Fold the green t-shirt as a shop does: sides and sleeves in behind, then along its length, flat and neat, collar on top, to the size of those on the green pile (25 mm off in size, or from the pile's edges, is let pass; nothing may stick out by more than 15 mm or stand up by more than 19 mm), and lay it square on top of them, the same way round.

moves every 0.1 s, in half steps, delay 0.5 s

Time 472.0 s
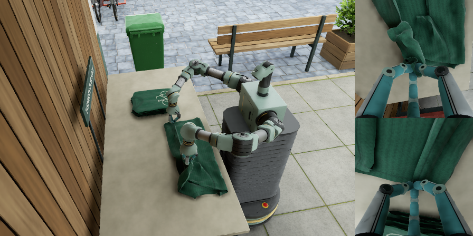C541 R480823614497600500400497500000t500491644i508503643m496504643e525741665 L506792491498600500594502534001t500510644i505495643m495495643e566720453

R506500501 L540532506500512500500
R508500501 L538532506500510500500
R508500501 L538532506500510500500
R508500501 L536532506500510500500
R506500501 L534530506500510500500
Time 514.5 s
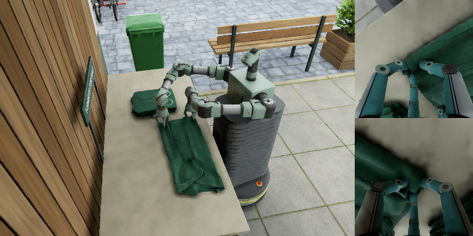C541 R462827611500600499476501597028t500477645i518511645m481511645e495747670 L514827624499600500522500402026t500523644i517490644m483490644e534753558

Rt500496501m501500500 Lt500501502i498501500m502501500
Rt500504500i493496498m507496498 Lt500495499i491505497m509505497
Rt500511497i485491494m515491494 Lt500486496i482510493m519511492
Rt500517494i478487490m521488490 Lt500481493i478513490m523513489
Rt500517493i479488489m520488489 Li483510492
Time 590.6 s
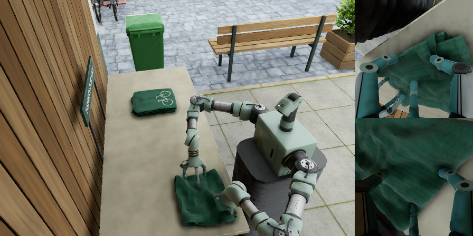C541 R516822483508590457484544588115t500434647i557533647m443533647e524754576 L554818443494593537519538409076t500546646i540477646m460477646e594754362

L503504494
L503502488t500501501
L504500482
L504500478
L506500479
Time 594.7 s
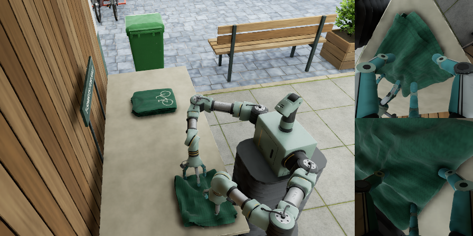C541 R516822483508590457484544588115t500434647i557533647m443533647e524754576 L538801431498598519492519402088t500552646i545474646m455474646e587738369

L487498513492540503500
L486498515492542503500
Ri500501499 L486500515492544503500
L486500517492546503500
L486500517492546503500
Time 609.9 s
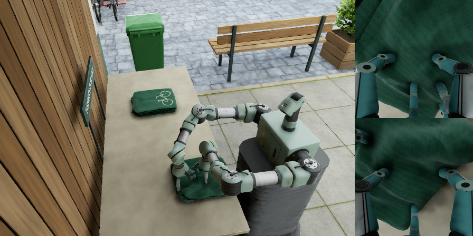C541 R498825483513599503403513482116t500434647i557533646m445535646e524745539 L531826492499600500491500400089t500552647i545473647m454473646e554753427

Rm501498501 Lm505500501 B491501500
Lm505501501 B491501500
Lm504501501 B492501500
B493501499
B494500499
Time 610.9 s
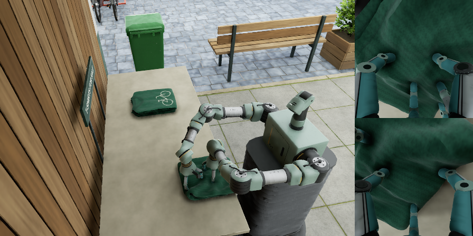C541 R508824484513599503403513482115t500434647i557533647m443533647e534745541 L542825494499600500491500400089t500553647i546474647m455474647e564753429

Lm504500500 B494501500
Ri500499500m501498500 Li501499501 B492501500
L510504499498500498500 B492501500
Rm502498500 B493501500
L504504498 B495500500
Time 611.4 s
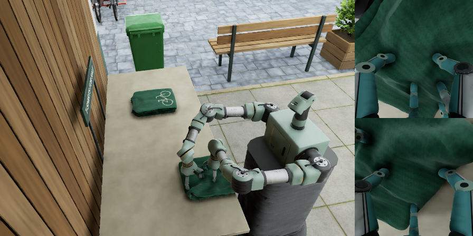C541 R509824485513599503403513482115t500434647i557533647m443533647e536745542 L543825495499600500491500400089t500553647i545474646m455474647e565753429

Lm504499499
Li500501500
Ri499500500m501500501
hold
Lm503499501
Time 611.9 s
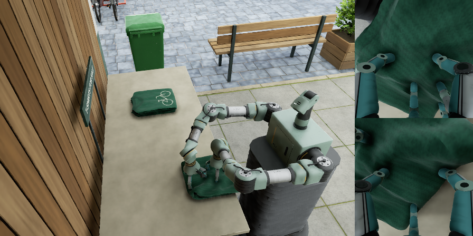C541 R513824485513599503403513482115t500434647i557533647m443532646e539745542 L547825495499600500491500400089t500552647i546473647m455474647e569753430

Li499500500
hold
hold
R502490500500500500500i499500500m501501500 L502492500500500500500
R502482500 L502486500
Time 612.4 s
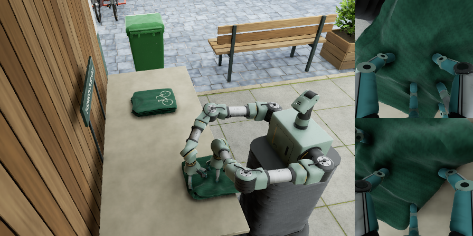C541 R514824485513599503403513482115t500434647i557533647m443532647e540745542 L547826495499600500491500400088t500552647i546474647m455474646e569753430

R502474500 L502480500m503500501
R502468500m500501500 L502478500m502500501
R504466500i501500500 L502474498m500500501
R504464500m499500500 L504472498m499500500
R504464498 L502472498m498500499
R502464498 L502472498m498501499
R502466498500502500500 L502472498
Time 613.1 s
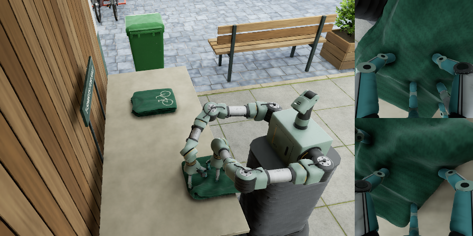C541 R513822485513599503403513482115t500434647i556533647m444533647e540744542 L547824495499600500491500400087t500552647i545474647m457473647e569752430

R504466500500506502500 L502470498
R504466502500514504500 L502470500m499500500
R504466504500522504500t500499500m499500500 L502468500500502502500t500502500i501499500m498499500
R503466506499528506500 L504468498500508502500
R503466508499532506500i501501500m499501500 L504468496498514504500t500502500i502499500m498499500
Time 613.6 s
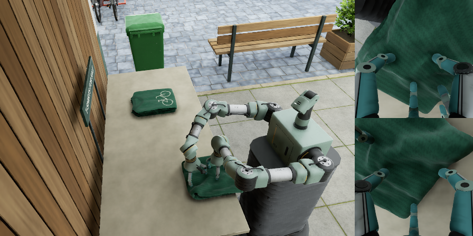C541 R514816485513599503403513482115t500434647i557533647m443533647e540740543 L547819495499600500491500400088t500552647i545474647m456474647e570749430

R503466510499534506500 L503468492498518504500
R504466515499534506500t500499500 L503468488497520506500t500502500i502499500m498499500
R506466517497536508500 L504468484497522506500
R506464521497536508500m499500500 L506468479495522506500t500502500i502499500m498499500
R505464523497538508500 L507468477495522506500
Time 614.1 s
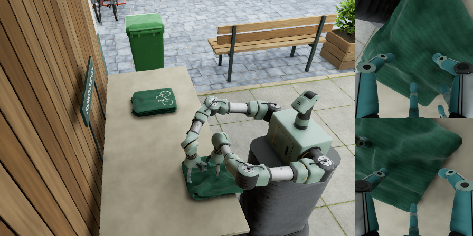C541 R514810486511599501401511494116t500434647i557533647m443533647e541736545 L547814495499600500489500401090t500553647i546473647m454474647e570745429

R505464525499538508500t500499500i501501500 L507468473495522506500t500502500i502499500m498499500
R505466525499538508500 L508466469497522506500
R505466527499540508500m499501500 L506466464497524506500t500502500i502499500m498499500
R507466527499540508500 L508466461497524506500
R507466529499540508500t500499500i501500500 L509466459495524506500t500502500i502499500m498499500
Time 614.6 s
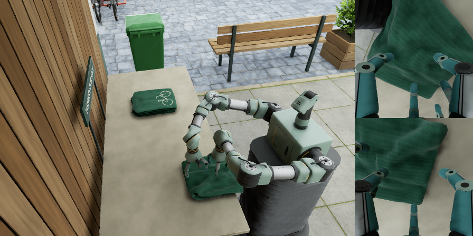C541 R514804489506600498402506517118t500433647i558533647m442533647e542732552 L548808492495600498475497403095t500556647i548472647m452472647e571739428

R509466529499542508500 L509466457495524508500
R507466529499542508500i501501500m499501500 L507466455495526508500t500503500i502499500m498499500
R509468525497542508500 L507466453495526508500t500502500m498499500
R509468523497542508500t500499500i501501500 L507466453497526506500t500502500i502499500m498498500
R510468521499544510500 L509466453497526506500m498499500
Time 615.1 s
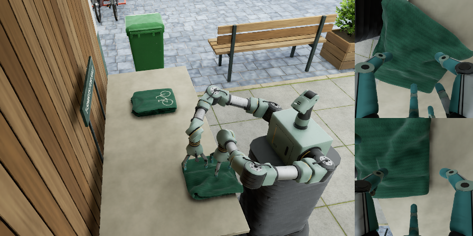C541 R514797494500600496410501543120t500432647i558534647m441534647e544727559 L548802486491600497460494408100t500558647i550471647m450471647e574733422

R510468519499544510500i501500500m499500500 L507466453495526506500t500502500i502499500m498499500
R510470515499544510500i501500500 L507468455495526508500
R511470509497544508500 L507468457495526508500t500502500i502499500m498499500
R511470507491544505500 L507470458495526508500
R513470506483544504500t500499500 L506468460493524509500t500502500i502499500m498499500
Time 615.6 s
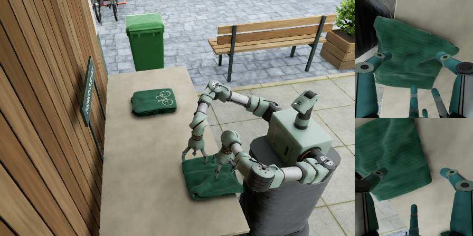C541 R515791500493600495426498567122t500431647i560535647m440535647e546724566 L549795477486599496446489417105t500561647i552470647m447470647e578727414

R513470506479542504500 L506468462493522511500
R514472504476542501500 L506468466490522513500t500502500i502499500m498499500
R514472504476542501500 L506470466490522515500
R514474502474542501500i501501500m499501500 L506472466490522515500t500502500i502499500
R514474502476542501500 L504472464490520515500m499499500
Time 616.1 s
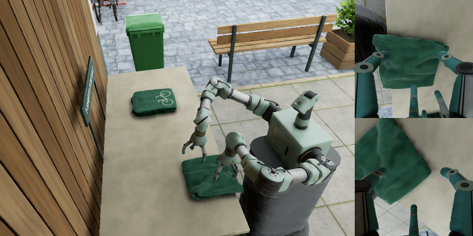C541 R516786502486599496449497586124t500430647i560535647m440535647e548720570 L550790469480598496432484428110t500563647i554469647m445468647e583722406

R514474502475542503500 L504472464490520513500m498499500
R516474502475540503500 L504472466490520513500t500501500
R516474502475540503500t500499500i501500500m499500500 L504472468490520513500t500502500i502499500
R516476502476540501500 L504472468490520515500
R516476502476540501500 L502474468490520515500m499499500
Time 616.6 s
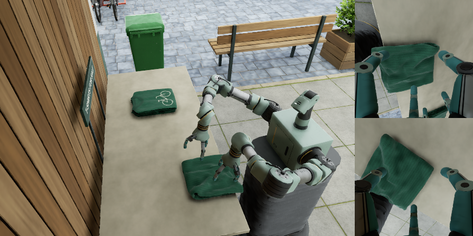C541 R519781503482597484476511596125t500429647i561535647m439535647e550721578 L550784462471595494424473440115t500566647i557467647m443467647e589717400

R516478500476538501500 L502474468490520515500
R516478500478538502500 L502474468490520513500t500501500i501499500m498499500
R516478500478536502500 L504476468490520513500
R516478500478536502500 L501478470490518513500t500502500i502499500
R516480498478536502500 L501478470492518513500t500501500
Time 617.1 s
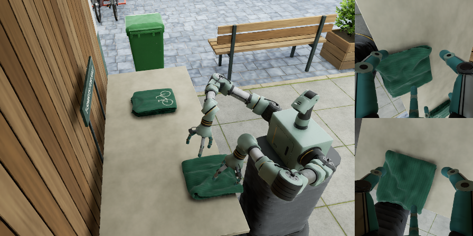C541 R521776503475593475502527596127t500428647i562536647m438536647e552723586 L550779455461592493420462453119t500568647i558466647m442467647e595713395

R516482498480534502500 L501478472493516511500t500501500m499499500
R516482498480534502500 L501478472493516511500
R516484498480532502500 L501480474493516511500t500501500m499499500
R516484498482532502500 L501480474493516511500
R516484498482530502500 L501482476493516511500t500501500i501499500m499499500
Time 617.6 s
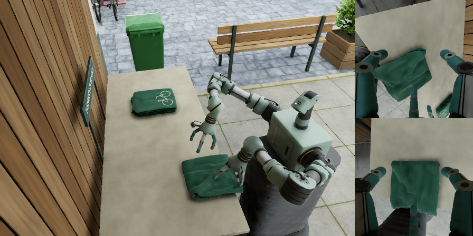C541 R523772503466588468526541587128t500428647i562536647m438536647e554725591 L550774449452587493419452467122t500570647i560465647m440466647e602711389

R515486496482530502500 L501482476493516511500
R515486496482528502500t500499500i501501500m499501500 L501484476493514511500t500501500i502499500
R515486496484528500500e501490494 L500484478493514509500
R515488496486526500500e499490492 L500484478493514509500m499500500
R515488496486524500500 L500484480493512509500
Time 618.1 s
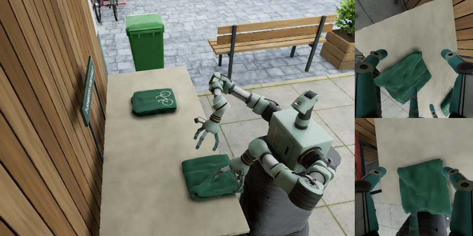C541 R526769502457583465544553573128t500428647i562536647m438536647e555726593 L549771444444583495419445478125t500571647i561465647m439465647e608710384

R513488495486524502500 L500486480495512509500t500501500
R513488495486522502500 L500486482495512508500
R513490495488522503500 L500488484495510508500m499499500
R513490495488520501500 L500488484495510508500
R510492497490518501500 L500490486495508508500
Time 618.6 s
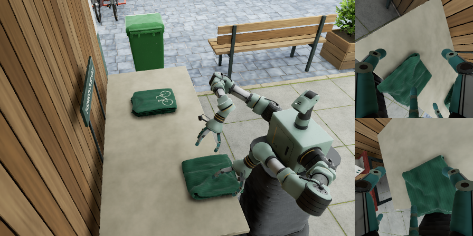C541 R528767502450579465556561557130t500427647i563537647m437536647e555725593 L549768440439579497422439489128t500572647i563464647m438464647e614711379

R508494499492512501500 L501492490498506504500
hold
hold
hold
hold
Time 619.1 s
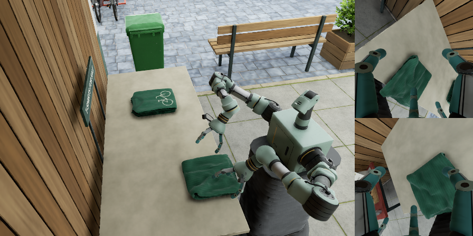C541 R530765501444575465562566542130t500427647i563537647m437536647e555723591 L548765436434575499425434497130t500573647i563464647m437463647e618713375

hold
B494499499
B483498496
B470497494
R513490506 B459495492
B450494490
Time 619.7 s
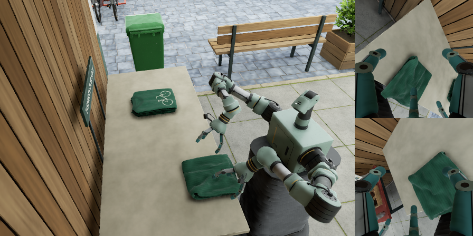C541 R530765501442574466564567538130t500427647i563537647m437536647e555723590 L548765435433575500425433499130t500573647i563464647m436463647e620713374

B443494488
B438494487
B436493487
B436493487
B438493487
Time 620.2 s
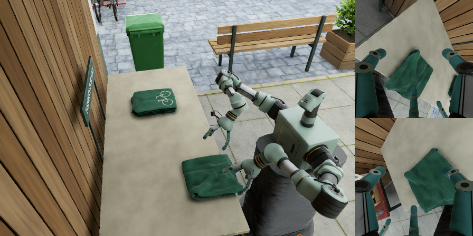C541 R543765508442574467564567537130t500427647i563537647m437536647e567723596 L560765442434575501425433501130t500573647i563464647m436463647e629713378

B443494488
B450494489
B459495491
L496500498 B469496494
B481498496
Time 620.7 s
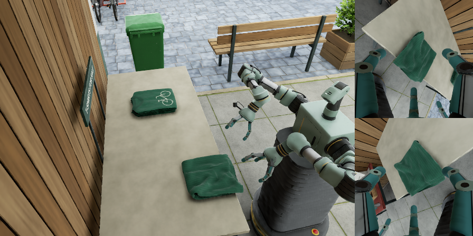C541 R576765526440574470566567533130t500427647i563537647m437536647e602723612 L589765459434575504425433504130t500573647i563464647m436463647e654713392

hold
hold
B500500500
R502500500 L502500500
R512502503e500510500 L512502503e500510500
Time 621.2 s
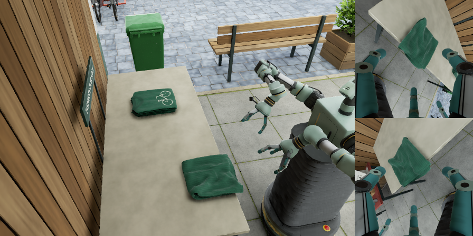C541 R598765537439574472567567531130t500427647i563537647m437536647e630723623 L609765470434575506426433507130t500573647i563464647m436463647e673714401

R510514503e500522500 L510514503e498522500
R504530500e498536500 L504530500e498536500
R498544500e498548498 L498544500e496548500
R498554500e496558498 L498556500e496556500
R500564500e496564500 L502564500e494564499
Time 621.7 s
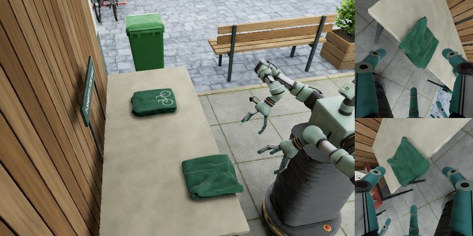C541 R598765537439574472567567531130t500427647i563537647m437536647e632723624 L609765470434575507425434507130t500573647i563464647m436463647e674713402

R504562500e496564500 L504562500e496562500
R504558500e498560500 L504556500e496560500
R504554500e498558500 L502554500e498558500
R502554500e498558500 L502554500e498558500
R502552500e498558500 L502552500e498558500
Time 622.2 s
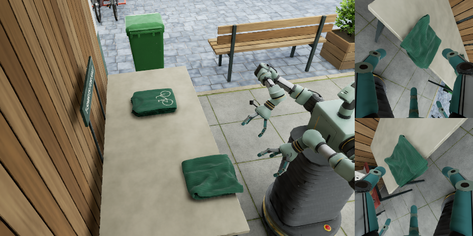C541 R598773537439574472567567531130t500427647i563537647m437536647e632730624 L609773470434575507426434507130t500573647i563464647m436463647e674720402

R502554500e498558500 L502554500e498558500
R502552500e498558500 L502552500e498558500
R502552500e498558500 L502552500e498558500
R502554500e498558500 L502554500e498558500
R502554500e498558500 L502554500e498558502
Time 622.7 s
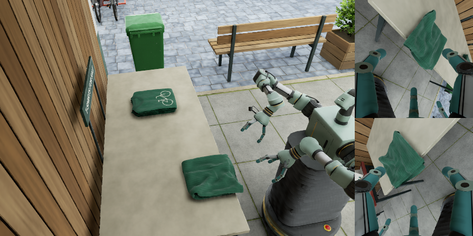C541 R599785537439574472567567531130t500427647i563537647m437536647e632741624 L609785470434575507426433507130t500573647i563464647m436463647e674731402

R502552500e498558500 L502552500e498558502
R502554500e498558500 L502554500e498558502
R502552500e498558500 L502550500e498558502
R502552500e498558500 L502552500e498558502
R502552500e498558500 L502552500e498558500
